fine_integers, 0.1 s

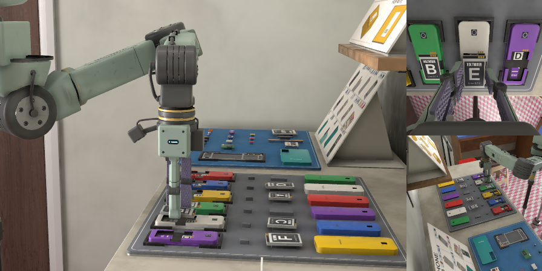R 540 -192 45, 0 0 -100, -14 -99 0, 37. Base. Camera 551 -1239 369, 3 98 -19, 100 -3 1
54039,-19157,4481,31339,-2132,-16,3747,0,0,0

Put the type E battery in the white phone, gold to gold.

54042,-19107,4181,31340,-2131,-11,3457,11,-24,-1
